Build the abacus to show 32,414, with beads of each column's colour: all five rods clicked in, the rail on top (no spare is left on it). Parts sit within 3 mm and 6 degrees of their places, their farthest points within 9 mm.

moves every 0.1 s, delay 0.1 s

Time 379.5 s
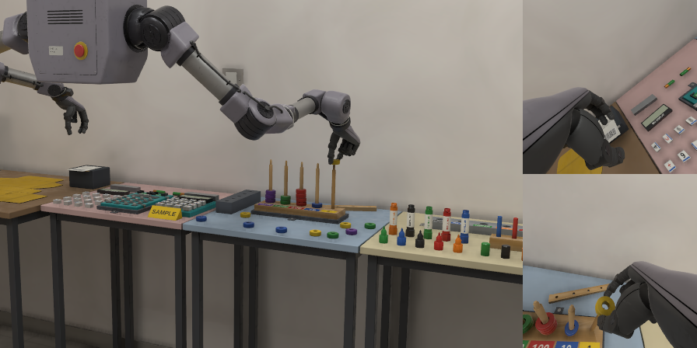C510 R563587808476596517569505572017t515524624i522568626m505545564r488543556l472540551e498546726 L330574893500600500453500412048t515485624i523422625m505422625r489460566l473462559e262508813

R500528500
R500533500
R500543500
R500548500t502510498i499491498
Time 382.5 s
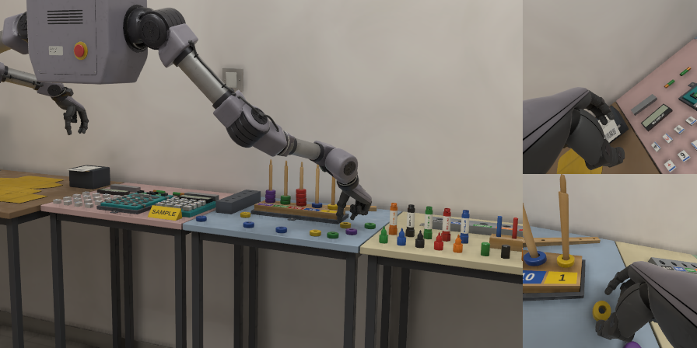C510 R570627777479596521581505559028t515517624i523576626m505543574r489540566l473537559e494550717 L330574893500600500453500412048t515485624i523422625m505422625r489460566l473462559e262508813

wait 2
R499505501t501502500i500498500
R499509501t501507499i500493499m500500499r500500499l500500499
R499512501t501503500i500497500m500500501r500500501l500501500
R500510500t500504500i500495500l500500501
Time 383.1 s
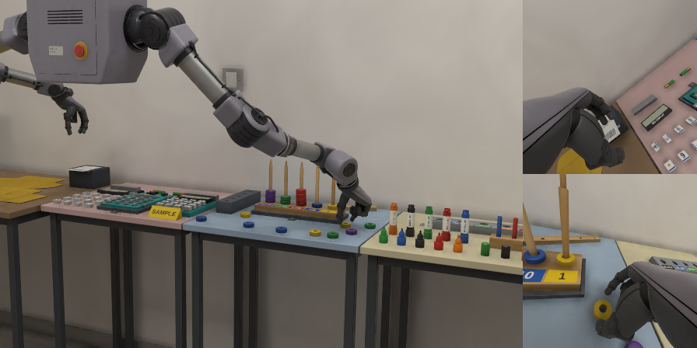C510 R570629778479596521581505559022t515520624i523572625m505543573r489540565l473537559e494551719 L330574893500600500453500411048t515485624i523422625m505422625r489460566l473462559e262508813

R500506500t500503500i500496500m500500501r500500501l500500501
hold
Rt499500500i500498500
Rt500505499i499494499m500500499r500500499l500500499
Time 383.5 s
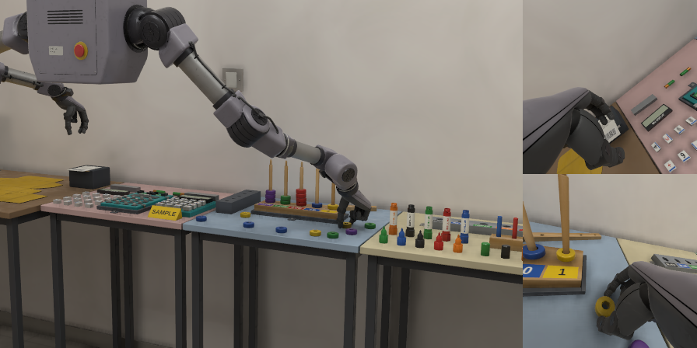C510 R570631778479596521581505559019t515522624i522569626m505543575r489540566l473538560e494551721 L331574893500600500453500411048t515485624i523422625m505422625r489460566l473462559e262508813

Rt501512498i499488497m500500497r500500497l500500497
Rt502517496i499484495
Rm500500497r500500497
R499501499t503517496i499484495m500500497r500500497l500500498
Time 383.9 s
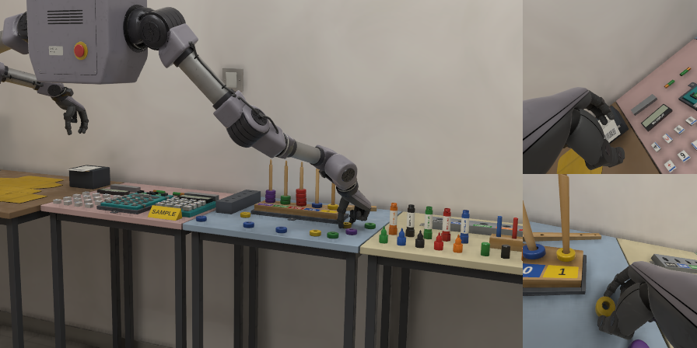C510 R570631778479596521581505559017t514524624i522568625m505543572r489540564l473538558e494551721 L330574893500600500453500411048t515485624i523422625m505422625r489460566l473462559e262508813

Rm500500497r500500497l500500498
Rm500500497r500500497l500500498
Rm500500497r500500497l500500498
hold
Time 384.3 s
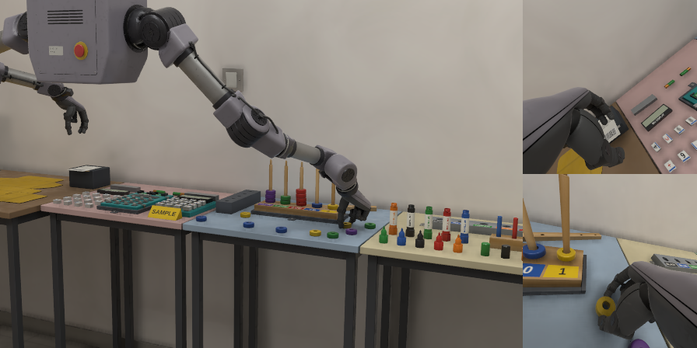C510 R570631778479596521581505559016t514524624i522567625m505543568r489540560l473538555e494551721 L331574893500600500453500411048t515485624i523422625m505422625r489460566l473462559e262508813

R500497500m500500497r500501497l500501498
R500490500500499500500
R500478503500498500500m500500497l500501498
R499463507500497500500m500501498r500501499
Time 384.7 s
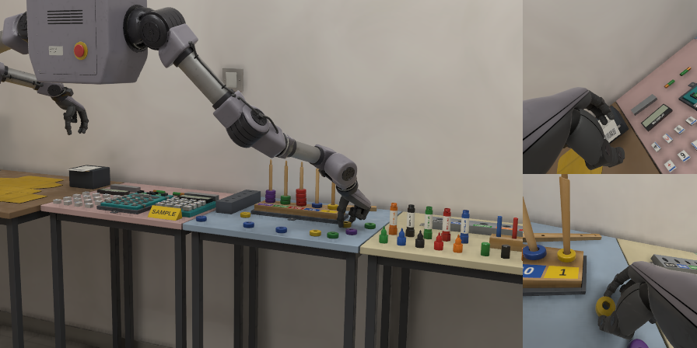C510 R569630778479596521580505559016t514524624i522567625m505544565r488541557l473538553e494551719 L330574893500600500453500411048t515485624i523422625m505422625r489460566l473462559e262508813

R498453513500496500500
R496449518500495500500m500501499r500502499l500501499
R496448521501494501500
R495447522501494501500
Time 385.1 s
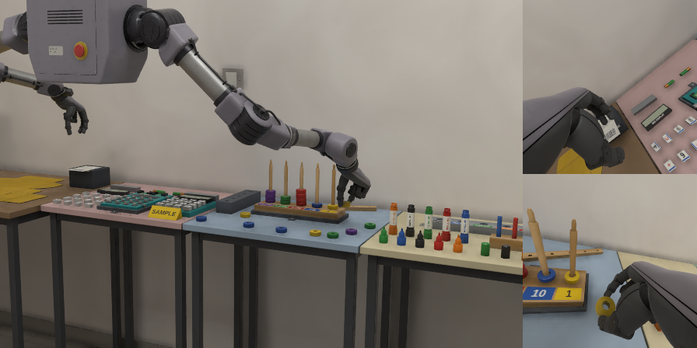C510 R569612782479596519577505563017t514524624i522567625m505545563r488542556l473539552e496547711 L330574892500600500453500412048t515485624i523422625m505422625r489460566l473462559e262508813

R496449523500494501500
R495451527500494500500
R493460533500495500500
R491474539500497500500
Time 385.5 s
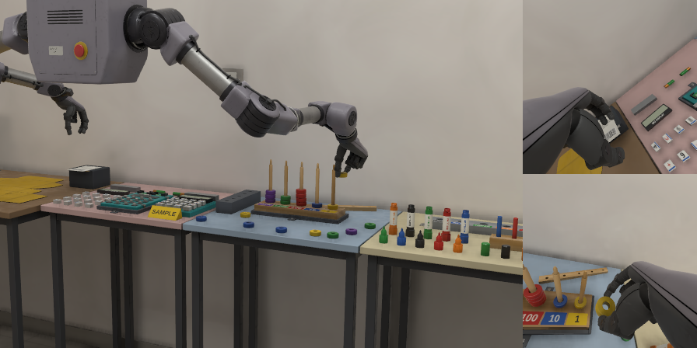C510 R566589794477596517571505570017t514524624i522567625m505545563r488543556l472540551e501542713 L330574893500600500453500411048t515485624i523422625m505422625r489460566l473462559e262508813

R491487538t504514497i499486496l500501500
R493496529t504509499i499491498
R496501515t503507499i499493498
R499502506
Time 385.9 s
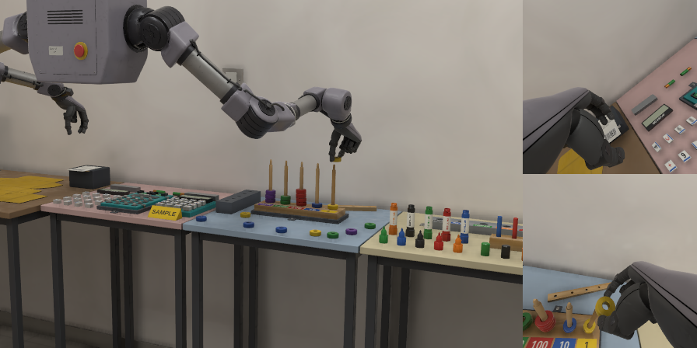C510 R563584807476596517570505572018t516523624i522568625m505545563r488543556l472540551e499546726 L330574893500600500453500411048t515485624i523422625m505422625r489460566l473462559e262508813

Rr500500501
R500500500m500500501
hold
hold
hold
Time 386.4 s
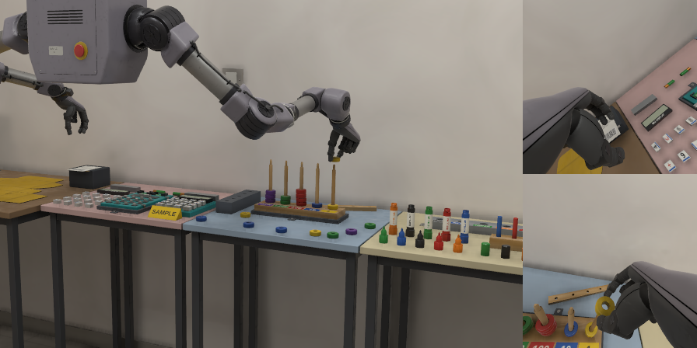C510 R563584808476596517570505572018t516523624i522568625m505545564r488543556l472540551e499546726 L330574893500600500453500411048t515485624i523422625m505422625r489460566l473462559e262508813

R499505500t501509498i499491498m500500499
R499511500
R499518500r500500499
R499522500t501509498
R500525499
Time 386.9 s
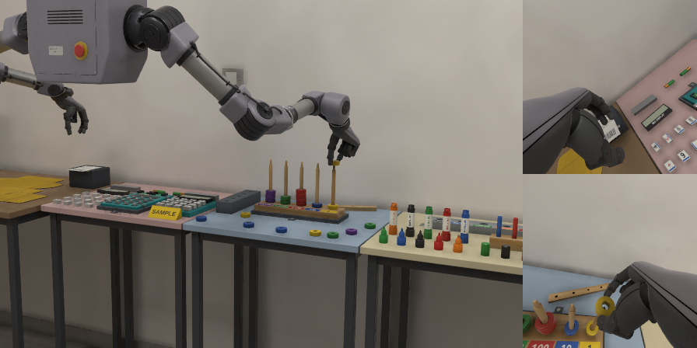C510 R563589808476596517570505572018t515524624i522568625m505545563r488543556l472540551e497548727 L330574893500600500453500411048t515485624i523422625m505422625r489460566l473462559e262508813

R500529500
R500537500
R500544500t502510498i499489497
R499545500500500500500t502511498
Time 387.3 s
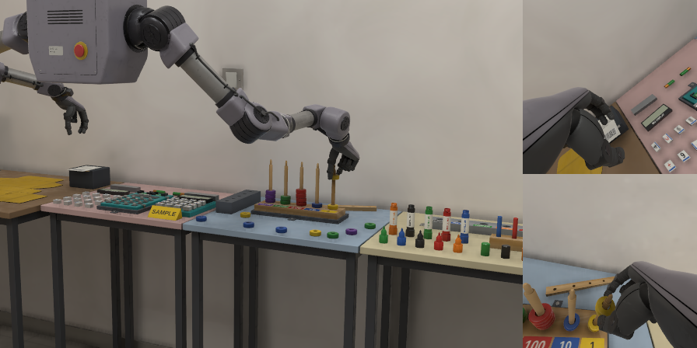C510 R563603808476596517570505572018t515524624i522568625m505545563r488543556l472540551e494550732 L330574893500600500453500411048t515485624i523422625m505422625r489460566l473462559e262508813

R500540501t502513497i499487496
R500530500t502514497i499485496
R500518500t502511498i499488497
R500509500t501504499i500496499
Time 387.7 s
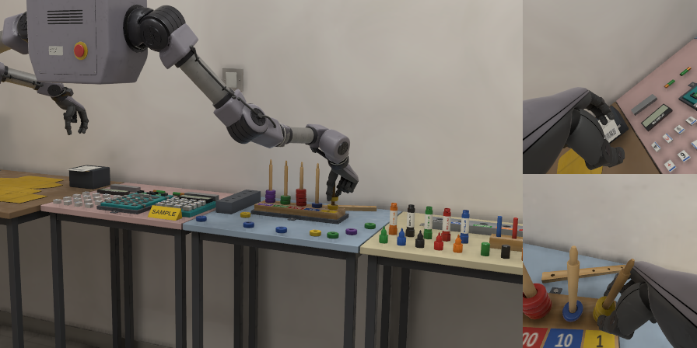C510 R562618808476596517569505572017t515524624i522567625m505545563r488543556l472540551e492551739 L330574893500600500453500411048t515485624i523422625m505422625r489460566l473462559e262508813

Rt501500500i500501500
R501501500t500499500i500501500
Rt500499500i500501500
Rt500499500i500501500
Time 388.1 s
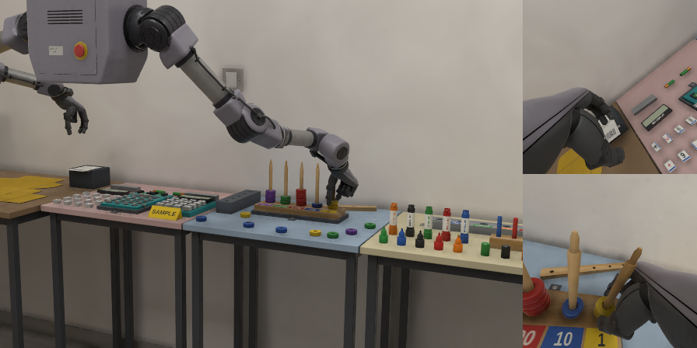C510 R563620808476596517569505572020t515522624i522570625m505545563r488543556l472540551e492550739 L330574893500600500453500411048t515485624i523422625m505422625r489460566l473462559e262508813

Rt500498500i500502500
R500499499t500499500i500501500
R504495496t500496500i500504500m500500502r500499502l500499501
R508490491500499500500t500496500i500504500m500499506r500499505l500499504
R510485482500496500500i500504500r500499505l501497506
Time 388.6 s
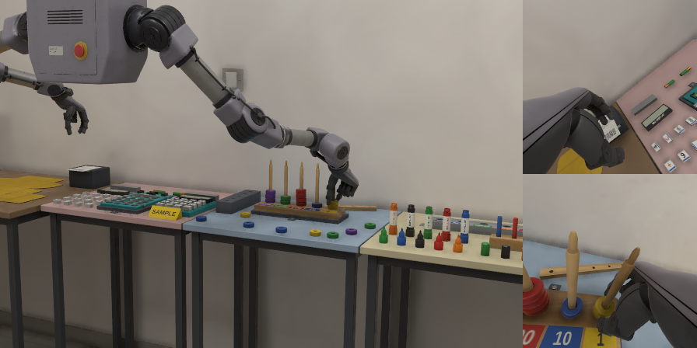C510 R563618807476596517569505572024t515519624i523573626m505545564r488543557l472540552e493550738 L330574893500600500453500411048t515485624i523422625m505422625r489460566l473462559e262508813

R509484472500492500500m500500506r500499505l501498506
R501490467500487500500m500500506r500499505
R491498466500483500500r500499504l500500502
R484504468500480501500r500499503
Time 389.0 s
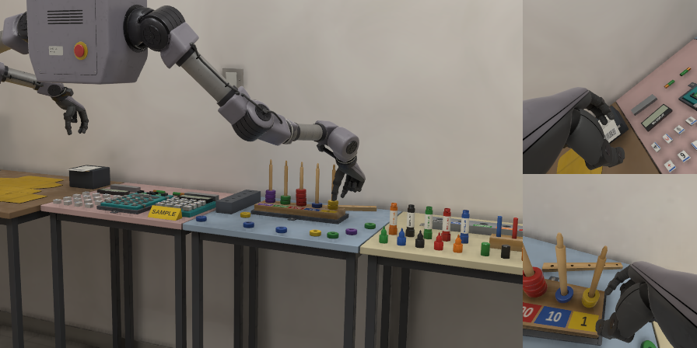C510 R565613795474596513559505581028t515517624i523576626m505544572r489541563l473538558e498547725 L331574893500600500453500412048t515485624i523422625m505422625r489460566l473462559e262508813

R483506468500480501500m500500501r500499502l500500501
R484505469501480501500m500500501
R483506468500480500500
R483506468500480500500
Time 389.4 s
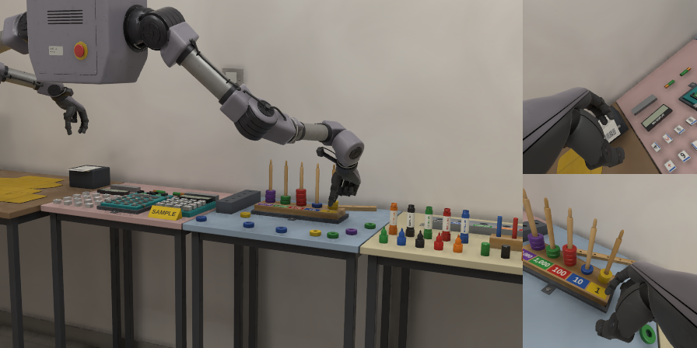C510 R558616782471596506534504594028t515517624i523576626m505544574r489540566l473538559e499545715 L331574893500600500453500412048t515485624i523422625m505422625r489460566l473462559e262508813

R483506468500480501500
R483506468500480501500
R483508467500481501500
R482515464500483501500
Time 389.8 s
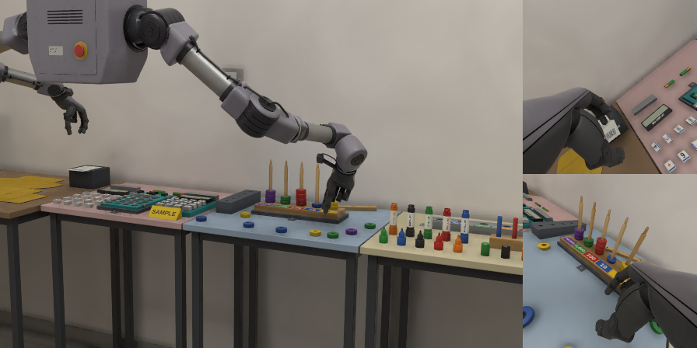C510 R551618769471596497506504600028t515517624i523576626m505544574r489540566l473538559e500542709 L331574893500600500453500412048t515485624i523422625m505422625r489460566l473462559e262508813

R483520463500487501500
R487519471500492500500
R493515481
R498508492
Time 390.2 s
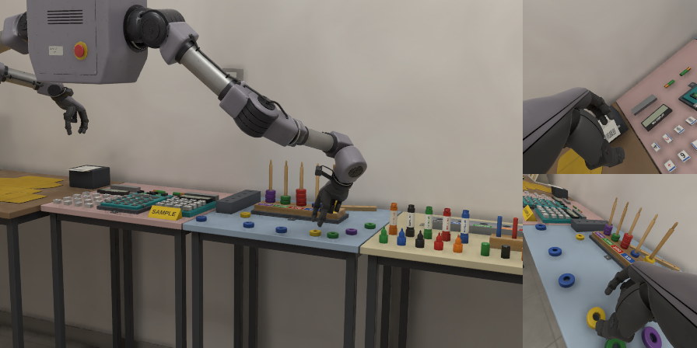C510 R545625755472596493489504599028t515517624i523576626m505544574r489540566l473538559e499542705 L330574892500600500453500412048t515485624i523422625m505422625r489460566l473462559e262508813

hold
hold
hold
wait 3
R500499501
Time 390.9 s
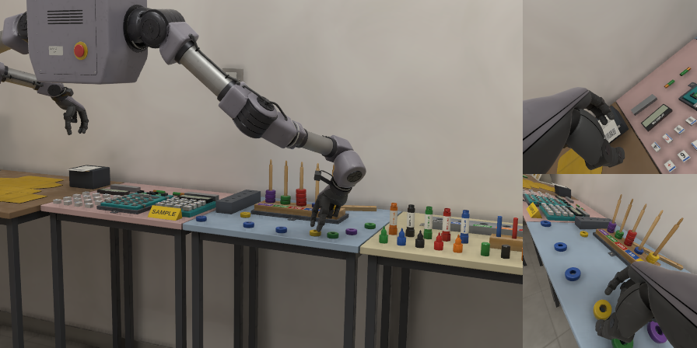C510 R545627754472596493489504599028t515517624i523576626m505544574r489540566l473538559e499543705 L330574893500600500453500411048t515485624i523422625m505422625r489460566l473462559e262508813

hold
hold
hold
R500505501t500501500i500499500
R500509502t501506499i500495499m500500499r500500499l500500499
